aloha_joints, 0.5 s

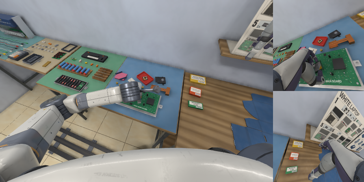R joints 136 82 -100 120 -106 115 -103, 410 -450 366, 0 0 -100, 62 -79 0, 96, tips 15 -12 123, 21 106 124, 4 106 125, -13 107 122, -28 104 102. L joints 55 17 -76 119 24 -97 84, 441 -53 71, -1 -14 -99, -100 8 0, 19, tips 17 -22 107, 17 -68 108, 6 -44 69, -10 -41 61, -21 -40 55. Torso joints 682. Base. Head -5 54. Camera 123 -7 564, 59 -5 -81, -9 -100 0
[0.959, 0.298, -1.332, 2.086, 0.415, -1.692, 1.463, 0.20, 0.017, -0.022, 0.107, 0.017, -0.068, 0.108, 0.006, -0.044, 0.069, -0.010, -0.041, 0.061, -0.021, -0.040, 0.055, 2.372, 1.432, -1.739, 2.100, -1.847, 2.000, -1.794, 1.00, 0.015, -0.012, 0.123, 0.021, 0.106, 0.124, 0.004, 0.106, 0.125, -0.013, 0.107, 0.122, -0.028, 0.104, 0.102, 0.682, 0.000, 0.000, 0.000, -0.089, 0.941]

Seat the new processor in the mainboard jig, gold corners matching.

[1.090, 0.548, -1.345, 1.969, 0.995, -1.057, 0.533, 0.18, 0.016, -0.022, 0.106, 0.017, -0.066, 0.107, 0.006, -0.044, 0.070, -0.010, -0.041, 0.061, -0.021, -0.040, 0.055, 2.372, 1.433, -1.739, 2.098, -1.848, 1.999, -1.797, 1.00, 0.015, -0.012, 0.123, 0.021, 0.106, 0.124, 0.004, 0.106, 0.125, -0.013, 0.107, 0.122, -0.028, 0.104, 0.102, 0.682, 0.000, 0.000, 0.000, -0.089, 0.941]
